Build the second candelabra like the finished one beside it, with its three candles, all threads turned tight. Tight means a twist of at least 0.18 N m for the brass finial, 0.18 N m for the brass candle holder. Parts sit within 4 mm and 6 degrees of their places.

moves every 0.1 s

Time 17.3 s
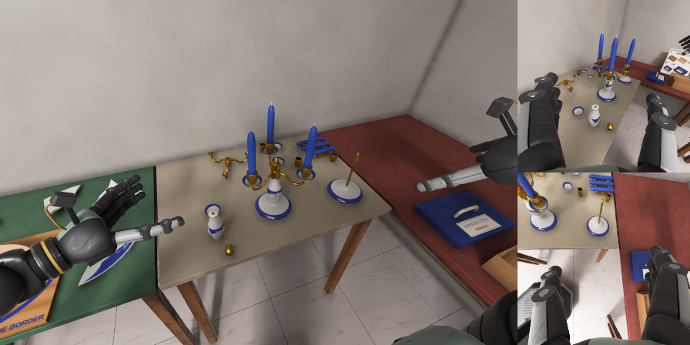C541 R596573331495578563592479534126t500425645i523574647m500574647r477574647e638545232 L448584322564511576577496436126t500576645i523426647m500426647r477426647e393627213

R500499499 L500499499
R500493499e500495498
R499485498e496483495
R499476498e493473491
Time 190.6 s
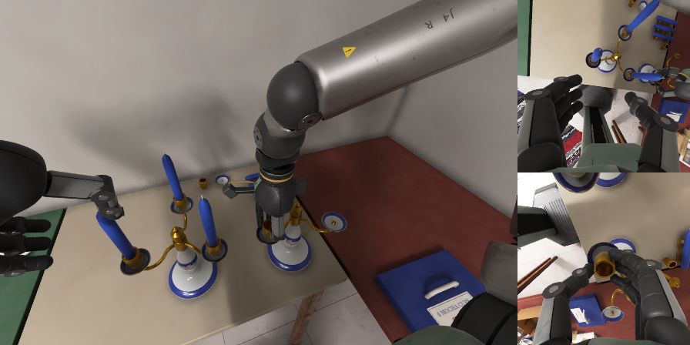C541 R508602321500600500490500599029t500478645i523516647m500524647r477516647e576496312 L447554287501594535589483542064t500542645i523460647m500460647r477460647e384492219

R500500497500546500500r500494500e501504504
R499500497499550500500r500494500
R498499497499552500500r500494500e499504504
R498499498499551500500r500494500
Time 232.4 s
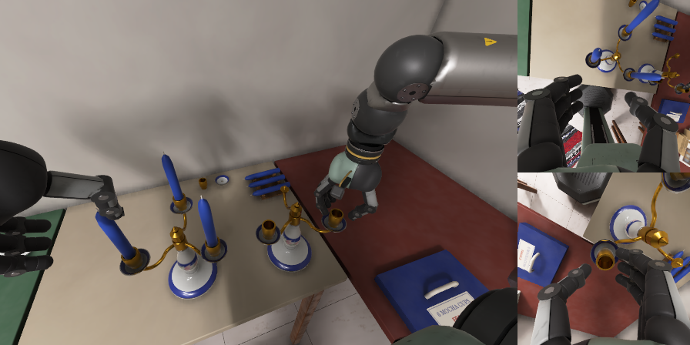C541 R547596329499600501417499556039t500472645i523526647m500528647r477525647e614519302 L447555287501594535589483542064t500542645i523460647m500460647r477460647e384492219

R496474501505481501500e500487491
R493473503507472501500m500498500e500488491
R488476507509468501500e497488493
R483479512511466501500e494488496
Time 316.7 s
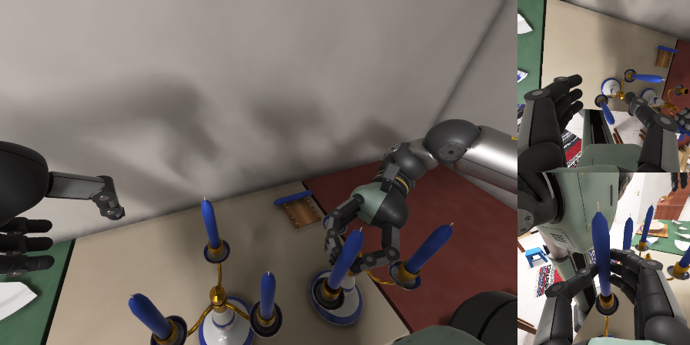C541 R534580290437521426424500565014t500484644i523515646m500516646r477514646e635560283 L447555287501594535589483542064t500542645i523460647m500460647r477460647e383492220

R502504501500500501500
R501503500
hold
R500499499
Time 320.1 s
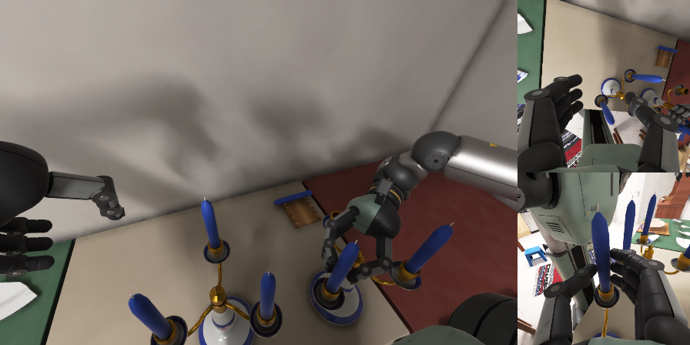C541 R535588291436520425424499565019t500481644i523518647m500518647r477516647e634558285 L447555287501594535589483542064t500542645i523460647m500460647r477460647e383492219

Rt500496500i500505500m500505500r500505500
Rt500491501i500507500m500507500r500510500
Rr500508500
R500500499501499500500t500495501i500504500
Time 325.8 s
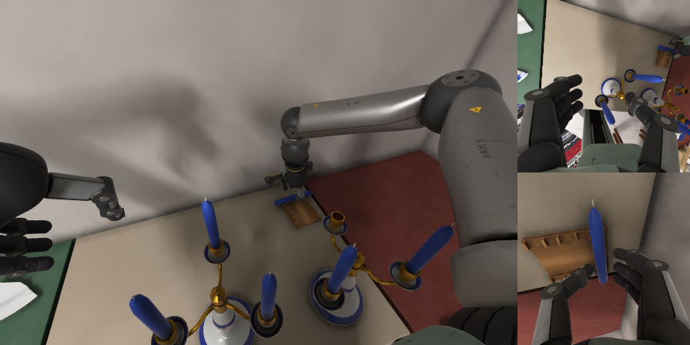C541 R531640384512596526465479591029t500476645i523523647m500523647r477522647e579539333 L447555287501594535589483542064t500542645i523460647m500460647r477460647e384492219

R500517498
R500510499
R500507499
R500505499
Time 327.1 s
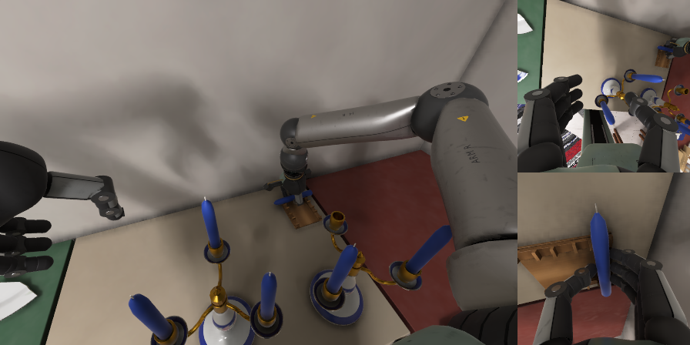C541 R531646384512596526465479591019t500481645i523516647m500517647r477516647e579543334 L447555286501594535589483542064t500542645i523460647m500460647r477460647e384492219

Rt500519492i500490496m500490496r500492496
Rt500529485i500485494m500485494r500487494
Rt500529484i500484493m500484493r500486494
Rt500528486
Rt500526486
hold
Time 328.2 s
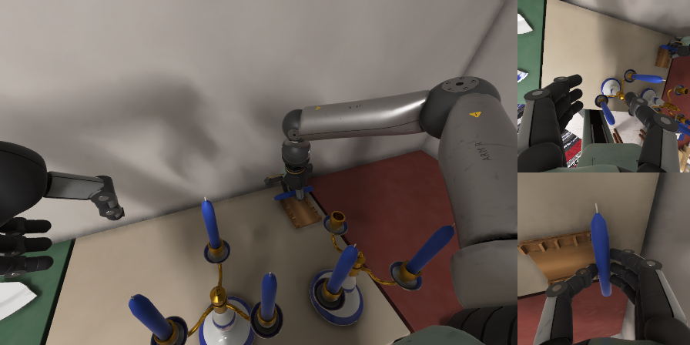C541 R531639384510596526465479591015t500484644i523515646m500516646r477515646e582540332 L447555286501594535589483542064t500542645i523460647m500460647r477460647e384492219

R502467497495499509500e520487490
R503466494494499511500e525488487
R505464490493499513500e530492484
R506463486493498514500e532495482
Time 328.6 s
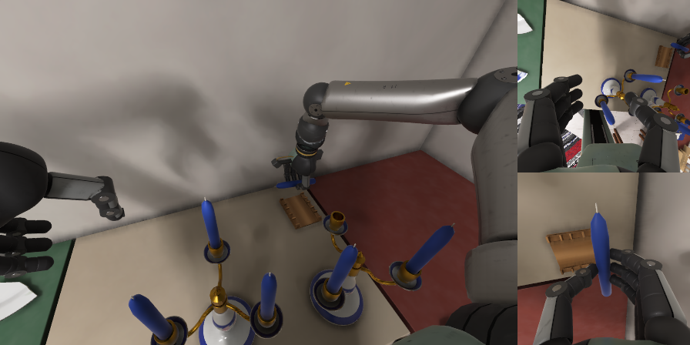C541 R532625381494598517467482593015t500484644i523515646m500516646r477515646e593535326 L447555286501594535589483542064t500542645i523460647m500460647r477460647e384492219

R507463481493498515500e533498480
R508463476492499516500e535501477
R509466472491499516500e534505476
R509467470491498516500e533508475
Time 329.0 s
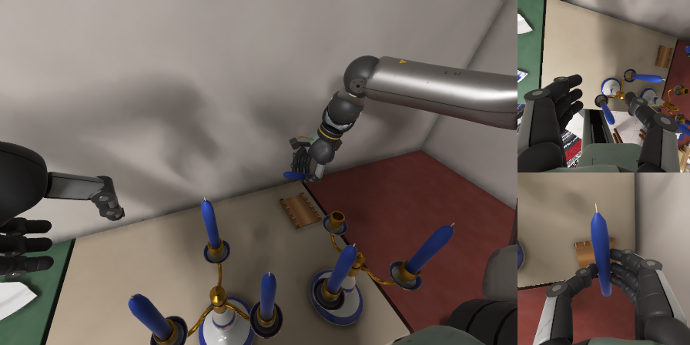C541 R534609372471596506469485594015t500484644i523515646m500516646r477515646e609536316 L447555286501594535589483542064t500542645i523460647m500460647r477460647e383492219

R509470470492498517500e531511474
R509472470492498517500e528512474
R509473471491498517500
R509474471491498517500
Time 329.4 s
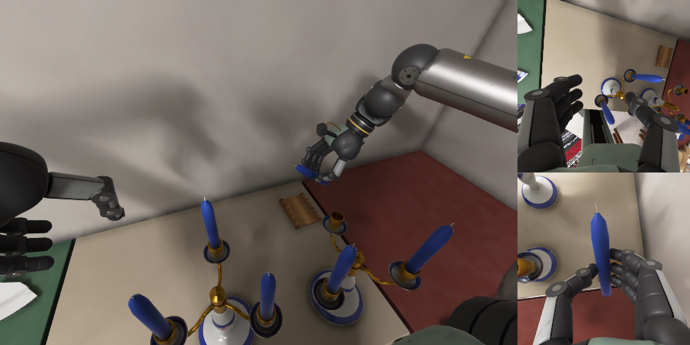C541 R538597359448585493470489595015t500484644i523515646m500516646r477515646e622541304 L447555287501594535589483542064t500542645i523460647m500460647r477460647e383493219

R508475472491498517500
R508475472491498518500
R508473471491498518500
R509473470492498517500
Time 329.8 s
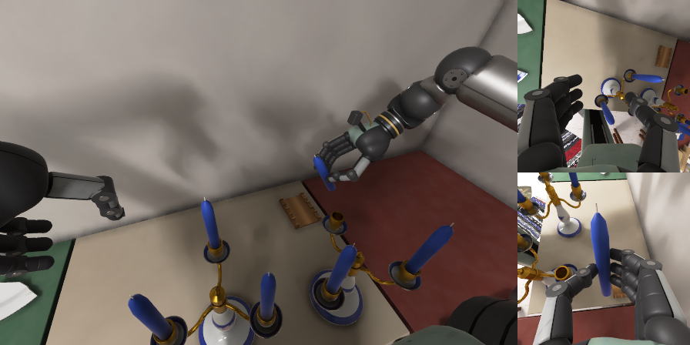C541 R541586346428567482469493595015t500484644i523515646m500516646r477515646e630549293 L447555287501594535589483542064t500542645i523460647m500460647r477460647e383492219

R509474469492498517500
R508475468491498517500
R508481469491498518500
R507490473492498518500
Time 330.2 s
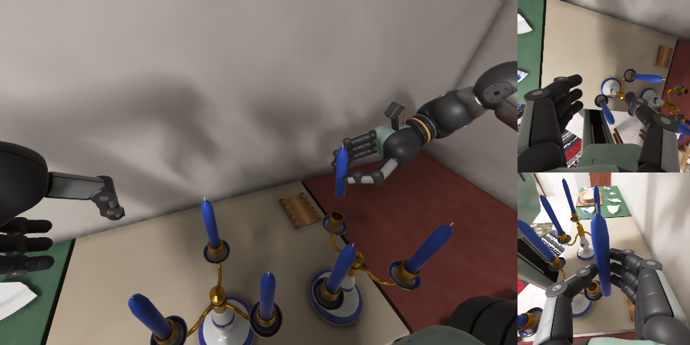C541 R545575333414543473468497595015t500484644i523515646m500516646r477515646e636557281 L447555287501594535589483542064t500542645i523460647m500460647r477460647e383493219

R505501480493499515500e507521477
R503508488494499512500
R501510494496499508500
R500510497498499505500
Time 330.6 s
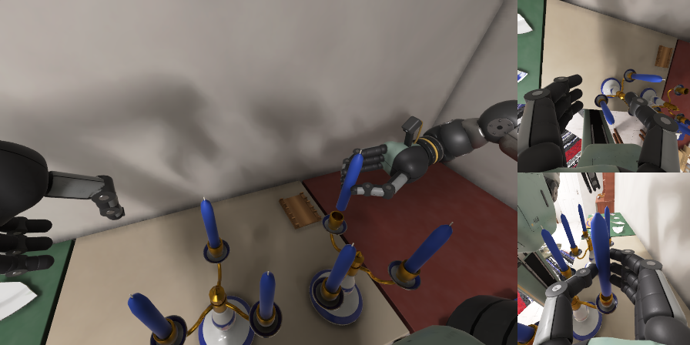C541 R546577328408524468467499594015t500484644i523515646m500516646r477515646e638564273 L447555287501594535589483542064t500542645i523460647m500460647r477460647e383492220

R499507498499500503500
R499504498499500502500
hold
hold
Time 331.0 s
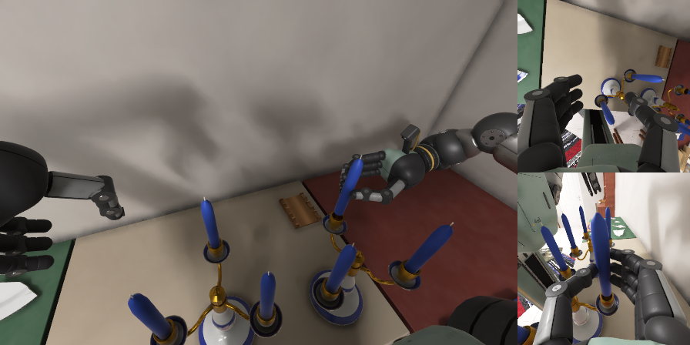C541 R546579327408520467467500594015t500484644i523515646m500516646r477515646e638565272 L447555287501594535589483542064t500542645i523460647m500460647r477460647e383492219

hold
R500502498
R500504498
R500504498
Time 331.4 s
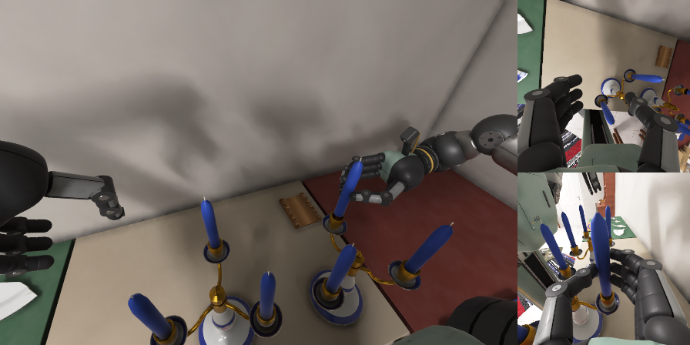C541 R547581327408520467467500594015t500484644i523515646m500516646r477515646e638564272 L447555287501594535589483542064t500542645i523460647m500460647r477460647e383492219

R499503498500500499500
hold
hold
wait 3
R499500499
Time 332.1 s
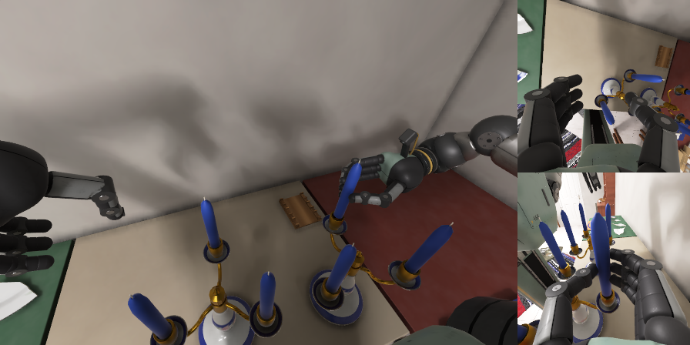C541 R547582327408521467467500594015t500484644i523515646m500516646r477515646e638564272 L447555287501594535589483542064t500542645i523460647m500460647r477460647e383492219

R499502499
R499503498
R499503498
R500503498
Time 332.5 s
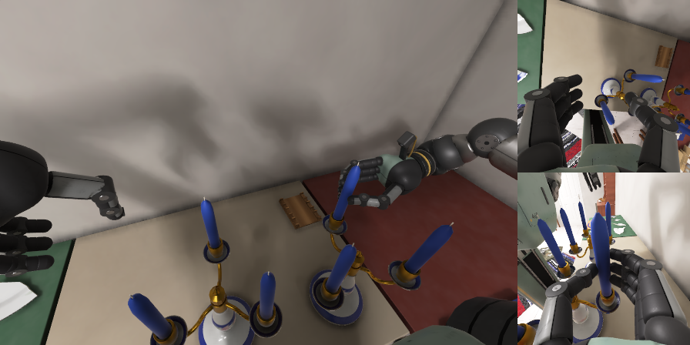C541 R546583327408521467467500594015t500484644i523515646m500516646r477515646e638564272 L447555287501594535589483542064t500542645i523460647m500460647r477460647e383492219

R500503499
R499503499
hold
hold
hold
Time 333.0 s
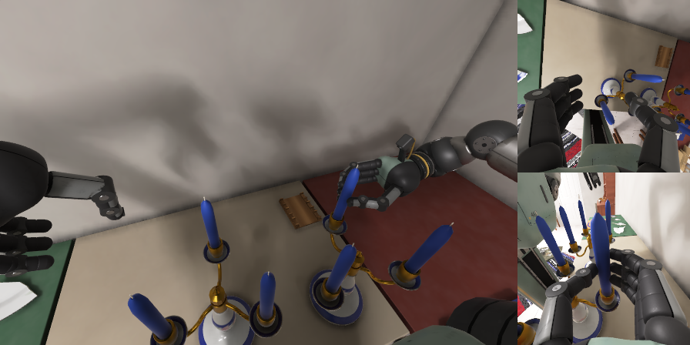C541 R546584327408521467467500594015t500484644i523515646m500516646r477515646e638564272 L447555287501594535589483542064t500542645i523460647m500460647r477460647e383492219

R500503498
R500508498
R499508498
R499505499
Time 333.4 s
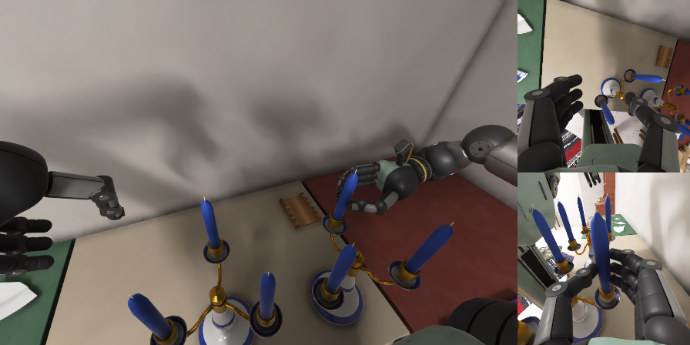C541 R546587327408521467467500594015t500484644i523515646m500516646r477515646e638564272 L447555287501594535589483542064t500542645i523460647m500460647r477460647e383492219

Rt500526487m500483493
hold
hold
Rt500514495i500492497m500491497r500493498
R500499498500499500500t500500499i500499500m500499500r500499500
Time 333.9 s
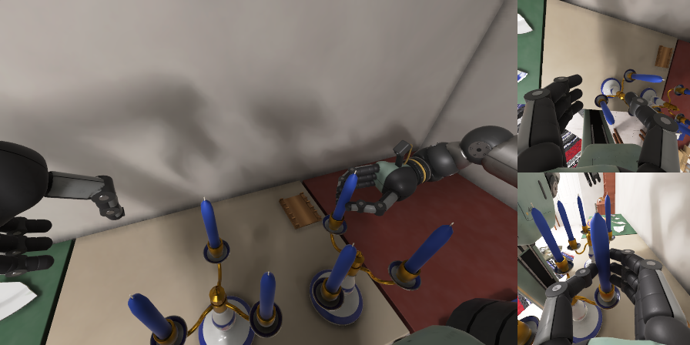C541 R546588327408521467467500594015t500483644i523515646m500516647r477515646e638564273 L447555287501594535589483542064t500542645i523460647m500460647r477460647e383492219

Rt500499500i500501500m500501500r500501500
R499499498499501500500
Rt500500499i500501500m500501500r500501500
Ri500501500m500501500
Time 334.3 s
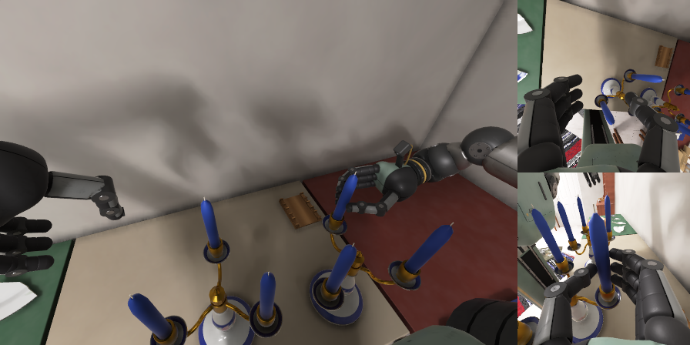C541 R546588327408521468467501594019t500481644i523517647m500518647r477517647e638564272 L447555287501594535589483542064t500542645i523460647m500460647r477460647e383492219

Rt500496500i500505500m500505500r500505500
Rt500491501i500508500m500508500r500509500
Rm500506500
R499499499501499500500t500495501r500505500
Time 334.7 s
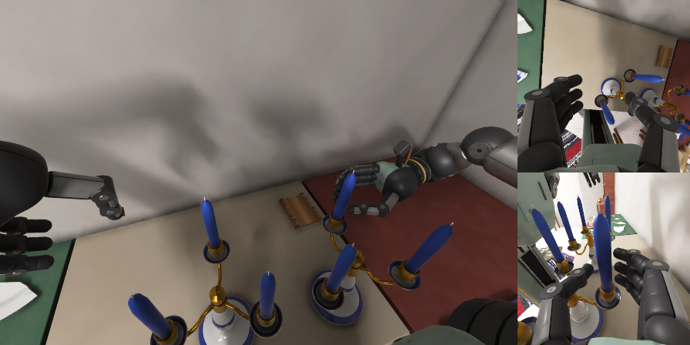C541 R546588327408521467467501594032t500474645i523524647m500524647r477525647e638564272 L447555287501594535589483542064t500542645i523460647m500460647r477460647e383492219

Rt500498500r500501500
R500499499500499500500
hold
hold
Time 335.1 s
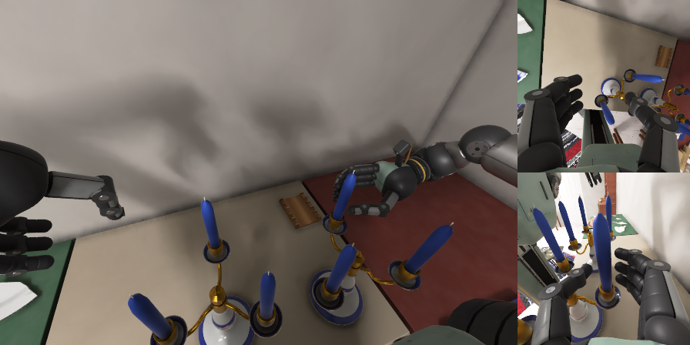C541 R547588327408521466466501594034t500473645i523525647m500525647r477525647e638563273 L447555287501594535589483542064t500542645i523460647m500460647r477460647e383492219

hold
hold
hold
hold
hold
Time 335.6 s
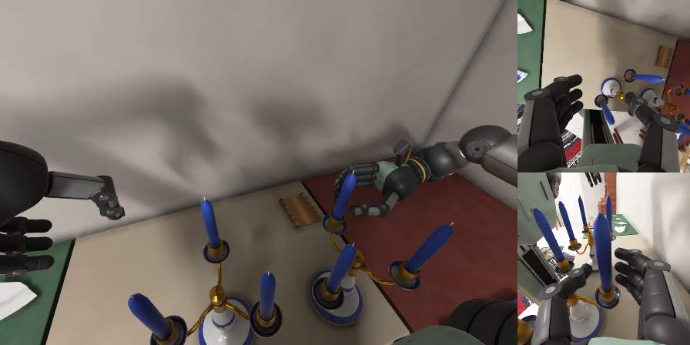C541 R547588327408521466466501594034t500473645i523525647m500525647r477525647e638563273 L447555287501594535589483542064t500542645i523460647m500460647r477460647e383492219

R508497502
R517495505
R524493507
R527492508
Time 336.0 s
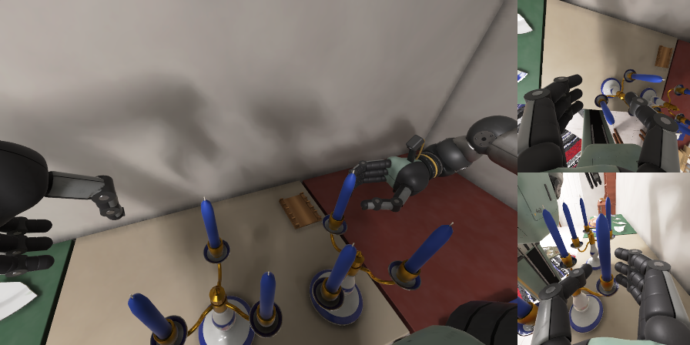C541 R555586330408521467466501594034t500473645i523525647m500525647r477525647e638561275 L447555287501594535589483542064t500542645i523460647m500460647r477460647e383492220

R524491507
R518492505
R511493503e496488512
R505495501e498488507
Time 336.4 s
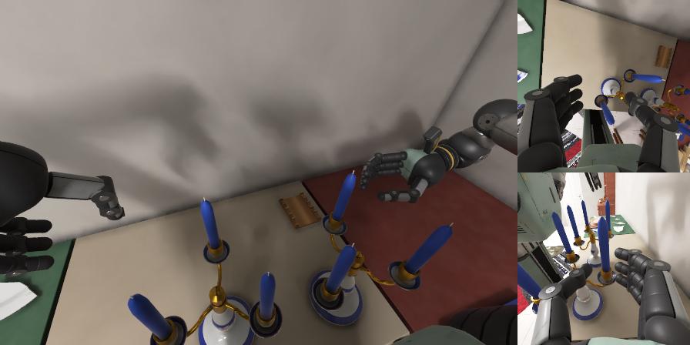C541 R562583333408520467466500594034t500473645i523525647m500525647r477525647e636557280 L447555287501594535589483542064t500542645i523460647m500460647r477460647e383493219

R502497499e499490503
R502496499e499492503
R502496500e498492503
R502496500e498493503
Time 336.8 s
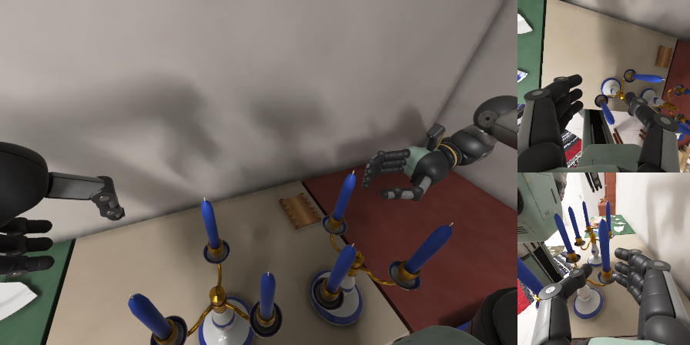C541 R563582333408520466466501594034t500473645i523525647m500525647r477525647e636553281 L447555287501594535589483542064t500542645i523460647m500460647r477460647e383493219

R503496500e498491503
R503495500e498490502
R503495499e498490502
R503494500501500499500e498488503 Le500499501
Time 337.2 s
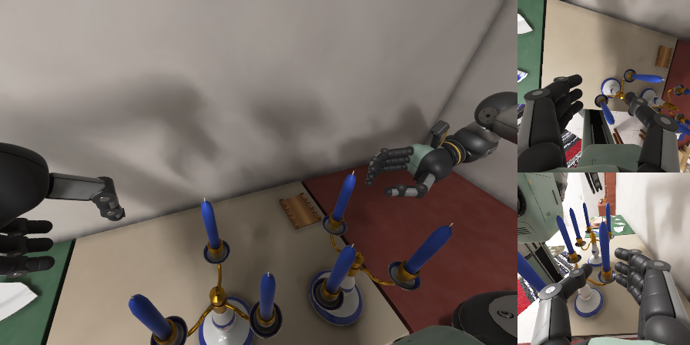C541 R565581334408520467466500594034t500473645i523525647m500525647r477525647e635549281 L447555287501594535589483542064t500542645i523460647m500460647r477460647e383493219

R505493500e497483503 Le500501501
R506492500e496480503
R507493502e495476502
R508495502500499500500
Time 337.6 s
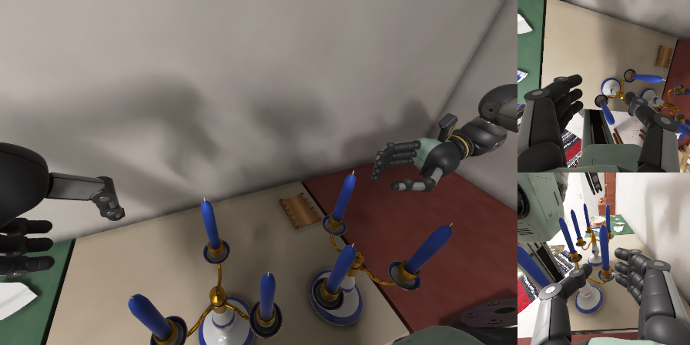C541 R568578335408521467466500594034t500473645i523525647m500525647r477525647e634540282 L447555287501594535589483542064t500542645i523460647m500460647r477460647e383492220

R507496501
R506497500
R505499500
R504500500
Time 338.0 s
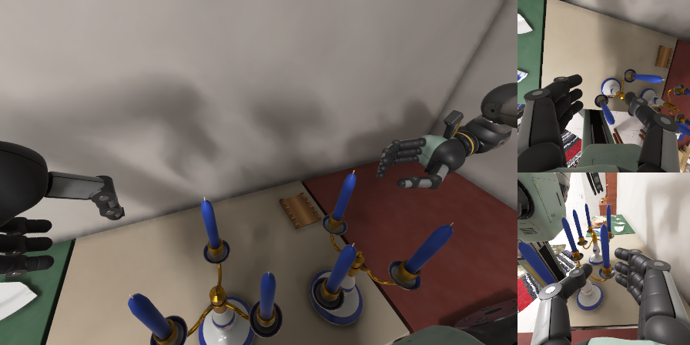C541 R571577336408521466465500594034t500473645i523525647m500525647r477525647e632532283 L447555287501594535589483542064t500542645i523460647m500460647r477460647e383493220

hold
hold
hold
hold
